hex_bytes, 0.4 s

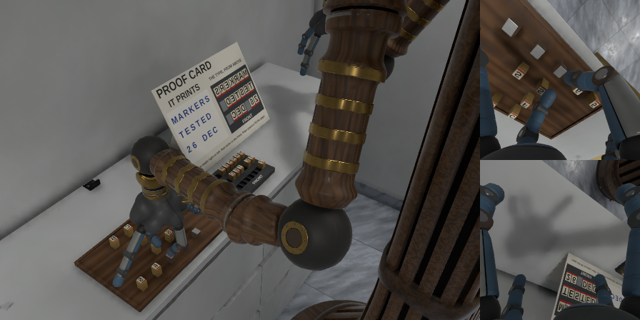R 296 704 1437, 0 100 0, -74 0 -67, 195, tips 0 -110 179, 109 0 179, 0 109 179, -109 0 179. L -179 865 750, 0 100 0, 81 0 -59, 25, tips 0 22 179, 139 0 163, 0 -23 179, -146 0 157. Camera 1826, 0 62 78, 100 -1 0

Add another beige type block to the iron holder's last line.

8007FF80080080080000080080080080080080080080080080080080061B845863800800800DED800800800800800800800800800800800800
